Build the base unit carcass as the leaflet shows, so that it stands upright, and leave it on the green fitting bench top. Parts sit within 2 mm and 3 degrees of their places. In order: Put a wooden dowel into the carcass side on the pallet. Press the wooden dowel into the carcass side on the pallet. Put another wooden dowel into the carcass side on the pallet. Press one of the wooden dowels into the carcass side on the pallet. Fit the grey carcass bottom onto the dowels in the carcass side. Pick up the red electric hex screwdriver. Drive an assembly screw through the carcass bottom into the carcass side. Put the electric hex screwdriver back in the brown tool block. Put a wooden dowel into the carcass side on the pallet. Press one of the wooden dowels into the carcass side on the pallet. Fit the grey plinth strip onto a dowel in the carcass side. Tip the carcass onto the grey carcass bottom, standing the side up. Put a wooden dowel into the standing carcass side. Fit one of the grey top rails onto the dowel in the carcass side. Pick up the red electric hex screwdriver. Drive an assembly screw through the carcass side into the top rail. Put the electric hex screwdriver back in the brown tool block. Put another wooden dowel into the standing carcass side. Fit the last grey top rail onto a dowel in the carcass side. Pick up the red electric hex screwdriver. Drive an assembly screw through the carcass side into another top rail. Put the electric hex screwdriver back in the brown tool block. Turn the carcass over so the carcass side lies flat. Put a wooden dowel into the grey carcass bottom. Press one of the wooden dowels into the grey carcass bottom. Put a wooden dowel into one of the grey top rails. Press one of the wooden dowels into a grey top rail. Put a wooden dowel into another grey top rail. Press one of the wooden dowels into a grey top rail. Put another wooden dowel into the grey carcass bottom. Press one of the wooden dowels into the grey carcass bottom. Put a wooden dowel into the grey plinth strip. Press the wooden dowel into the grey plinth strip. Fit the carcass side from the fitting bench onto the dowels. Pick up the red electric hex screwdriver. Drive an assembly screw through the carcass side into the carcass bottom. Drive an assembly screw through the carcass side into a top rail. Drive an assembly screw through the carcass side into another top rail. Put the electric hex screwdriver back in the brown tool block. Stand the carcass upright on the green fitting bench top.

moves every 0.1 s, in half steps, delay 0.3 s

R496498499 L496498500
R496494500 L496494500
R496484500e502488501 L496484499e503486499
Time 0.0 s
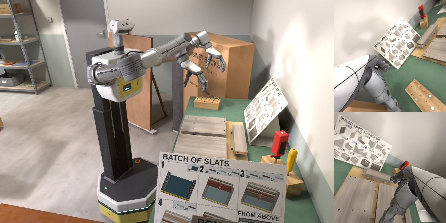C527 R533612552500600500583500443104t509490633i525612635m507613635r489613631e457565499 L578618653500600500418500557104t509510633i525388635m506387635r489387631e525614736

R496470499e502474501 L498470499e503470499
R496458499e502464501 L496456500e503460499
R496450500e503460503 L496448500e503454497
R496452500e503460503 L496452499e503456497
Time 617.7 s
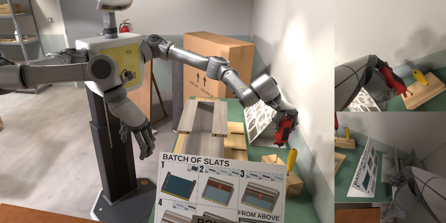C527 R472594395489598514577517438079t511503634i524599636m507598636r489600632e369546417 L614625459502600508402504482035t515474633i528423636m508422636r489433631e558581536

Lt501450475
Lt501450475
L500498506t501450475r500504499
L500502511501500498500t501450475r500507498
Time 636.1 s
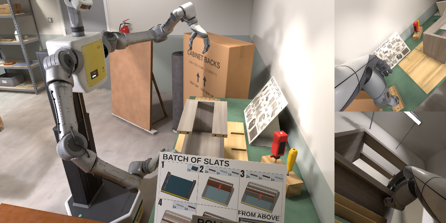C527 R508668466597514479512401493019t516534634i525569635m507569635r489568632e394635453 L542575612483598504409483539068t512491634i525407635m507407636r488407632e482561684

Rt501505500
Rt501506500
Rt501506500
Rt502520492i498488496m500494497r500497499
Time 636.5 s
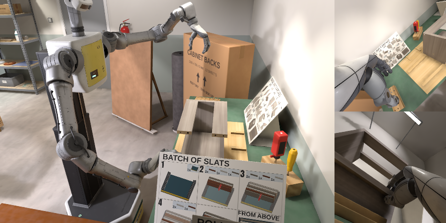C527 R508669466597514479513401493015t516538635i525570636m507570636r489569632e394635453 L542575612483598504409483539068t512491634i525407635m507407636r488407632e482561684

Rt505538479i497477491m499487495r500494498
Rt508550466i496469486m499483493r500491497
Rt507549467m499484493
Rt507549467
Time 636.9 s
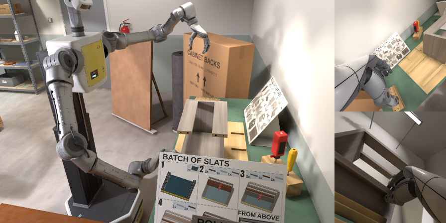C527 R508669466597514479513401493011t517541635i525568635m507569635r489568631e394635453 L542575612483598504409483539068t512491634i525407635m507407636r488407632e482561684

Rt507549467
Rt507549468
Rt507549468
Rt507549468
Rt507549467
R497496501t507549468
Rt507549468
Rt507549468
Rt507549468i496472487
Rt507549468
R497494501500500500500t507549468
R498486506493500502500t507549467
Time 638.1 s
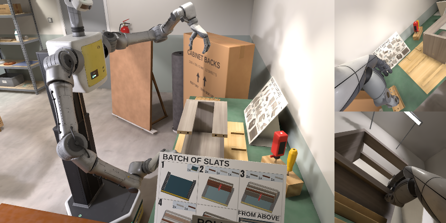C527 R508669466597514479512401493010t517542634i525567635m506568635r488567631e394635453 L542575612483598504409483539068t512491634i525407635m507407636r488407632e482561684

R501476509483500504500t507549467
R501466513474500505500t507549467
R502460516470500506500t507549467m500486494
R502456518469500507500t507550467
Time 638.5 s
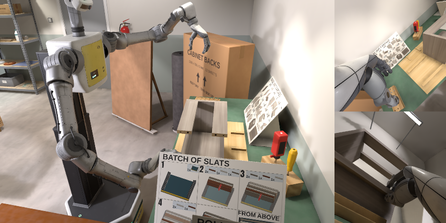C527 R508667466597514478513401496010t517541634i527567635m506567635r488567631e393634452 L542575611483598504409483539068t512491634i525407635m507407636r488407632e482561684

R503456520467498507500t507549467
R502454522467498509500t507549467i494471486m499487494
R503452527467500509500t507549467
R503448531467500507500t507549467
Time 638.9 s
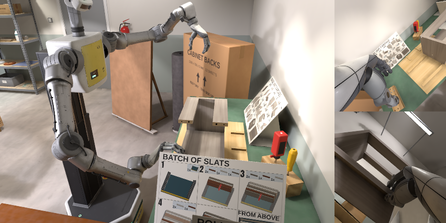C527 R509659469596513475518403517010t517541634i527567635m507566634r488565630e392628445 L542575611483598504409483539068t512491634i525407635m507407636r488407632e482561684

R503444536467498507500t507549467
R505442543467498509500t507549468
R506444545467500509500t506549468i497469486
R507448548467500507500t506549468e514476486
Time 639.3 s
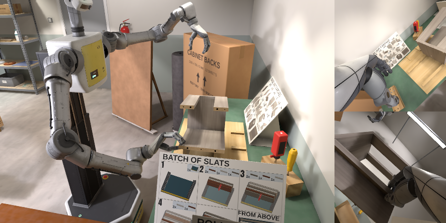C527 R510648475595512472523411539010t517542634i524568635m507566634r488564630e391621440 L542575611483598504409483539068t512491634i525407635m507407636r488407632e482561684

R508452550467498507500t506549468
R508456550469498507500t506548467
R508464546474500507500t506548468
R505474536479500505500t506548468
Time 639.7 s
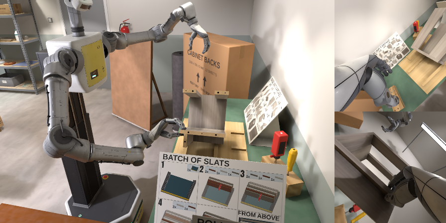C527 R512636485595510470527424559010t517542634i523568635m507567634r488564630e393616437 L542575612483598504409483539068t512491634i525407635m507407636r488407632e482561684

R501482524486500503500t506548468
R499492513493500502500t506548468
Rt505548468
Rt505548468
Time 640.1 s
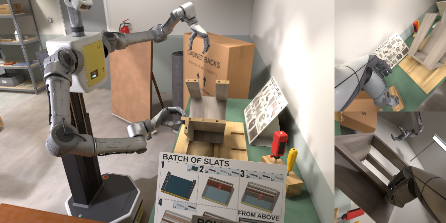C527 R514629494594508468530437572010t517542634i523569635m507567635r488564630e395616437 L542575612483598504409483539068t512491634i525407635m507407636r488407632e482561684

Rt505548468
Rt505548468
Rt505548468
R501492515493500502500t505548468
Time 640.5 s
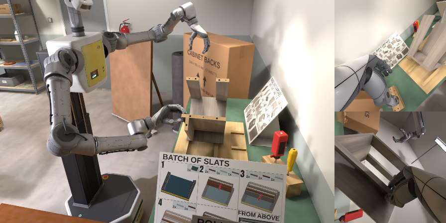C527 R514629495595508468529438573010t517542634i523569635m507567635r488564630e395616437 L542575612483598504409483539068t512491634i525407635m507407636r488407632e482561684

R506480541483500504500t505548468
R513472567476502508500t505548469
R516470586469502507500t505548469e545524534
R518476597467500509500t504548469e560520538
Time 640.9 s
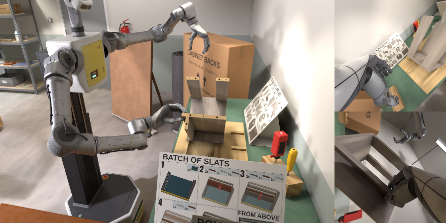C527 R515626499594507468530443576010t517542634i523569635m507567635r488564630e397617438 L542575611483598504409483539068t512491634i525407635m507407636r488407632e482561684

R519484602466500510500t504548469e569516544
R516494596466500510500t504547469m499485494e573510545
R514504587469500509500t504547469e571500543
R509510566476500508500t504547469m499484493e560496534
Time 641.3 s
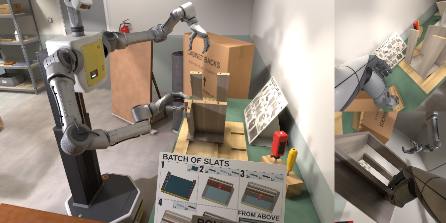C527 R519619519594504466533465588010t517542634i524568635m507568635r488567631e409621447 L542575612483598504409483539068t512491634i525407635m507407636r488407632e482561684

R504512545480500507500t504547469
R498512527487500506500t504547469
R496512516492500503500t504547470i497470486
R498510510494502504500t504547469
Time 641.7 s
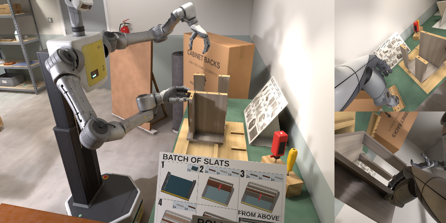C527 R523619535594500466534486593010t517542634i524568635m506568635r488568631e423620454 L543575612483598504409483539068t512491634i525407635m507407636r488407632e482561684

R504502512497502503500t504550468i497475488m500486494
R504504519495502502500t504551467r500493498
R505506521495502502500t504551467
R505508521495500502500t504551467i498475488
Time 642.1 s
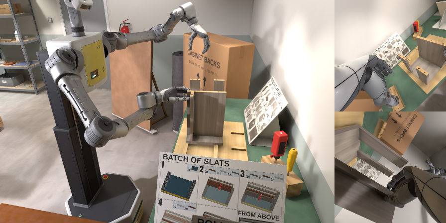C527 R523621538594500466534494594010t517539635i524565634m506566634r488567631e426619457 L542574611483598504410483539068t512491634i525407635m507407636r488407632e482561684

R504508519495500502500t504551467
R501508513497500503500t504551467
R501508509t504551467
Rt504551467m499488495
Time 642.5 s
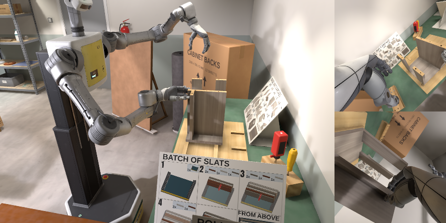C527 R524621542594498466534500594010t517540634i523565634m507566634r488566631e429619459 L542574612483598504409483539068t512491634i525407635m507407636r488407632e482561684

Rt504551467
Rt504549470i498476489m499489495
R501506503t500526489i499488496m500495498r500497499
R500502500500500500500t500499500i501500500m501500500r500501500
R501498498i501501500m500501500
Rm500501500
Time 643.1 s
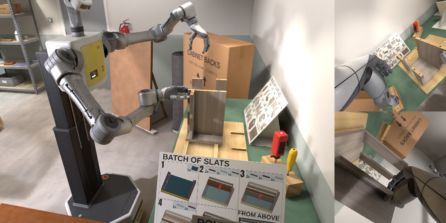C527 R524621543594499465535500594010t517540634i523565634m507566634r488566631e430619460 L542575611483598504409483539068t512491634i525407635m507407636r488407632e482561684

Rt500501500i500501500m500502500r500502500
Rt500501499i500502500m500502500r500502500
Rt500497499i500506500m500505500r500506500
Rt499490498i500510500m500509500r500509500
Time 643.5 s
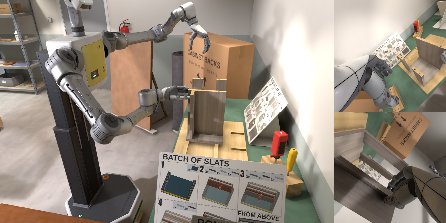C527 R524621543594499466534501594015t516536635i524566635m507567635r488567631e430619460 L542575612483598504409483539068t512491634i525407635m507407636r488407632e482561684

Rt498485499i501512501m500512501r500511501
Rt497483499i501510501m500510501r500509501
Rt498490500m499505501
Rt500499501i500501500m499501500r500501500
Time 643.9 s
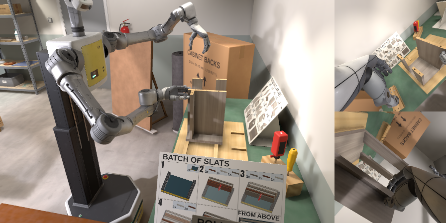C527 R525621543594499466534501594032t515528633i524576635m507576635r488576631e430619460 L542575612483598504409483539068t512491634i525407635m507407636r488407632e482561684

Rt501504501i500499500m500498500r500499500
Ri500498500
Ri500498500m500498500
hold
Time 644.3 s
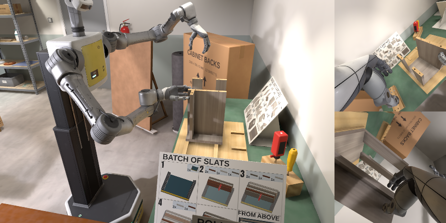C527 R525621543594499465535501594045t514520634i525581636m506581635r488581632e430619460 L542575612483598504409483539068t512491634i525407635m507407636r488407632e482561684

R496500499
R497500497
hold
hold
R493498502
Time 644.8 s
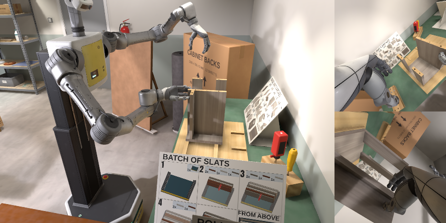C527 R525621543594499465535501594040t514522634i524579636m506579635r488580632e430619460 L542575612483598504409483539068t512491634i525407635m507407636r488407632e482561684

R471498508e497502501
R451500515e491508501
R449500517e490514505
R458498514e492514505
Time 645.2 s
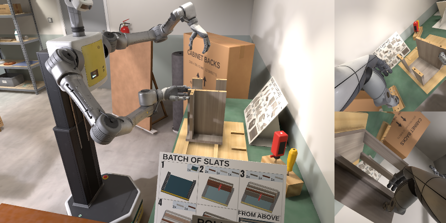C527 R522621543594499465535500594040t514523634i524579636m506579635r488580632e429619460 L543575612483598504409483539068t512491634i525407635m507407636r488407632e482561684

R476498508
hold
hold
hold
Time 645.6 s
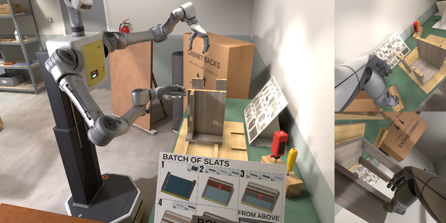C527 R514621546594499466534500594040t514523634i524579636m506579635r488580632e427622460 L542575612483598504409483539068t512491634i525407635m507407636r488407632e482561684

hold
Rt500497501i500504501m500495498r500498499
Rt498487502i498515502m499481486r500485493
Rt496476501i495526501m499469464r500468474
Rt496473498i494527498m500475455r501466453
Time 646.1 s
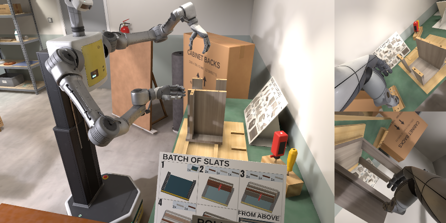C527 R514621546594499465535500594040t514523634i524579636m506579635r488580632e427622460 L542575612483598504409483539068t512491634i525407635m507407636r488407632e482561684

Rt497480497i494517496m501489462r501481454
Rm501498483r501496469
Rm501499494r500500489
Rm500500497r500500494
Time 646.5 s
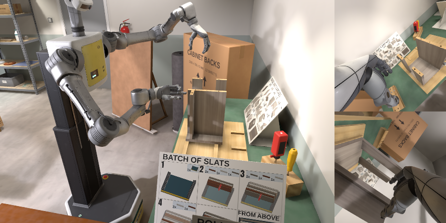C527 R514621546594499465535500594065t510497635i519608636m506547594r489544594e427622460 L542575612483598504409483539068t512491634i525407635m507407636r488407632e482561684

R498494499t500503501i499501500
R498474499t501507501i499498500
R499450497502502501500t502510501i500494500
R505430491507506505500t502511500i500491500e529468496
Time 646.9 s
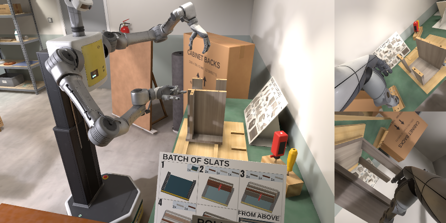C527 R514621546594499465535501594071t509490633i517607636m507547581r489543573e428622460 L542575612483598504409483539068t512491634i525407635m507407636r488407632e482561684

R513418484514510508500t501509499i500490499e536462501
R522432476523516513500t501509500i500490500e533474509
R528452472528520517500t501509500i500490500e528486517
R531470469530522518500t502510500i500490500e521496519
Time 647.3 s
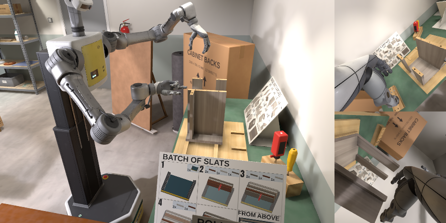C527 R515609545593502463537498593055t511502634i516599636m506547581r489543572e433615460 L542575612483598504409483539068t512491634i525407635m507407636r488407632e482561684

R532482467530522516500t502510500i500490500e516500519
R529488468528520515500t502510500i500489500
R526490471527518515500t501509500i500489500
R519494478520514510500t501507500i500489500
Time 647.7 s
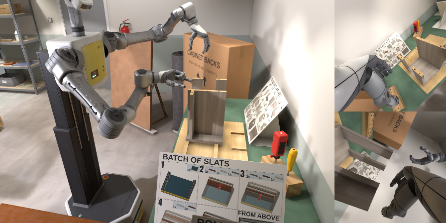C527 R522601538585523452551485584037t512513634i516586636m506547580r489543572e438614464 L542575612483598504409483539068t512491634i525407635m507407636r488407632e482561684

R510496485512510507500t501507500i500489500
Rt501508500i500494499
R499496497502502501500t501510500i500495499
Rt500504499i501492498m500500499r500500499
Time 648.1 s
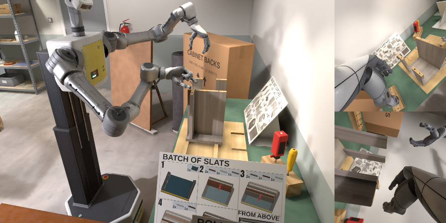C527 R528600533576539448563477574021t514524634i516574636m506547580r489543572e440614466 L542575612483598504409483539068t512491634i525407635m507407636r488407632e482561684

Rt502519494i504476492m500500497r500500497
Rt500500501i500500501m501500500r501500500
Rt500499501m500500501r500500501 B500501501
Rt499500500i499504501m500500499r500501499 B499506502
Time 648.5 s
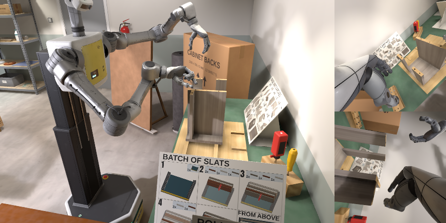C527 R528600533574541448564477573007t516533634i517564634m506547580r489543571e440614467 L542575612483598504409483539068t512491634i525407635m507407636r488407632e482561684

Rt500499501i499504501m500500501r500500501 B498515504
B496524507
B495532510
Rt500499500 B494539512
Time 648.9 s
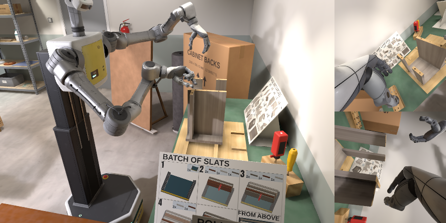C527 R528600534575541448564476573001t516537633i518562634m507547579r489544570e441614470 L542575613483598504409483538068t512491634i525407635m507407636r488407632e482561688

R498498506i500501500 B493546514
B491552516
B490557517
B490560518
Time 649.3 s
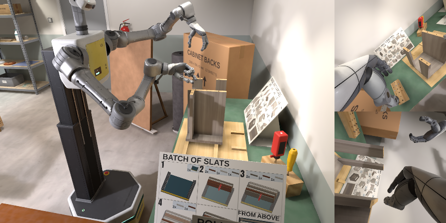C527 R531600556577541450561477575006t516535634i517566636m507547581r489543572e446614490 L542575635483598504408483535068t512491634i525407635m507407636r488407632e479561709

B490563519
B490564520
B489564520
B489562519
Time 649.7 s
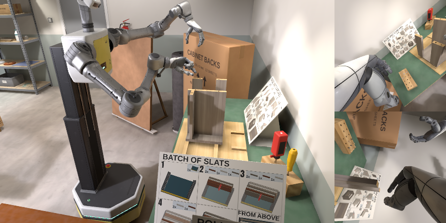C527 R533600590579541455557477578006t516535634i517566636m507547581r489543572e453614521 L540575670483598503406483531068t512491634i525407635m507407636r488407632e473561742

B490559518
B491555517
B492551515
B493545514
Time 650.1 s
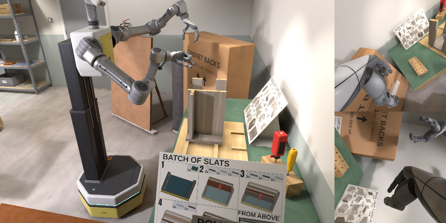C527 R534600629582541459553477582006t516535634i517566636m507547581r489543572e458614554 L536575710483598501405483525068t512491634i525407635m507407636r488407632e465561776

B494538512
B495530509
B497522507
B498514504
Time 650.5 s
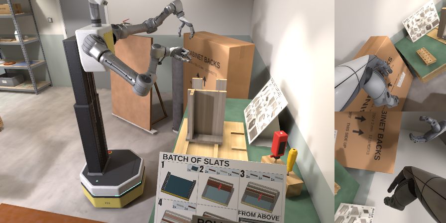C527 R533600658583541463549477584006t516535634i517566636m507547581r489543572e460614578 L532575739483598501404483520068t512491634i525407635m507407636r488407632e458561800

hold
hold
hold
hold
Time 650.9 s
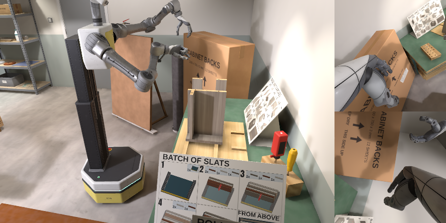C527 R532600669584541464547477585006t516535634i517566636m507547581r489543572e460614586 L529575750483598500403483519068t512491634i525407635m507407636r488407632e456561807

hold
hold
hold
hold
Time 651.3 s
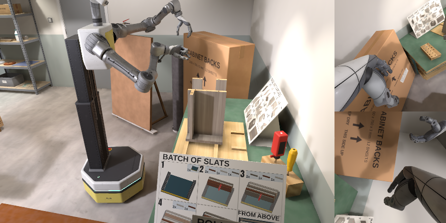C527 R532600668584541464547477585006t516535634i517566636m507547581r489543572e460614586 L530575749483598501403483519068t512491634i525407635m507407636r488407632e455561808

hold
hold
Re505490498
Re519454479
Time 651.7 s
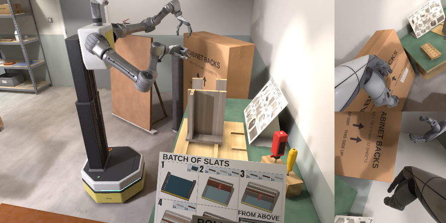C527 R532600669584541464547477585006t516535634i517566636m507547581r489543572e460614586 L529575750483598500403483519068t512491634i525407635m507407636r488407632e455561808

Re532418467
Re535402471
R499498497e533398476
R498496499e530396484
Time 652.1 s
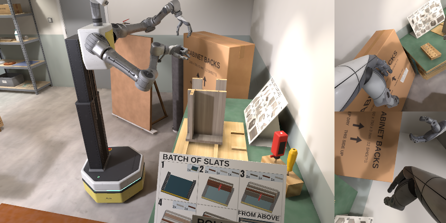C527 R532600669584541464547477585006t516535634i517566636m507547581r489543572e464604582 L529575750483598500403483519068t512491634i525407635m507407636r488407632e455561808

Re526394489
Re522396498
Re518400503
R497498497e513420510
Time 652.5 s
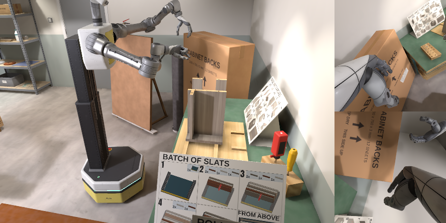C527 R532600669584540464547476585006t516535634i517566636m507547581r489543572e471582578 L530575749483598500403483519068t512491634i525407635m507407636r488407632e455561808

Re506458507
hold
R497498497
hold
